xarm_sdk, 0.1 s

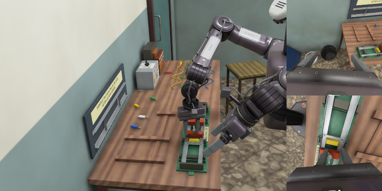R 427 48 71, 0 -1 -100, 88 47 -1, 41. L 266 440 302, 68 5 -73, -1 -100 -8, 110. Base. Camera 120 1236 854, 36 -82 -44, -93 -36 -9
right.set_servo_cartesian([427.4, 47.9, 70.7, -179.5, 0.5, 118.2])
right.set_gripper_position(313)
left.set_servo_cartesian([265.6, 439.6, 301.6, -174.0, -42.6, -4.3])
left.set_gripper_position(850)
base.move(0.0, 0.0, 0.0)

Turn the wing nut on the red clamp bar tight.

right.set_servo_cartesian([442.0, 53.7, 71.0, -179.7, 0.1, 119.1])
right.set_gripper_position(312)
left.set_servo_cartesian([266.3, 438.3, 301.9, -173.9, -42.5, -4.5])
base.move(-0.1, 0.1, 0.0)
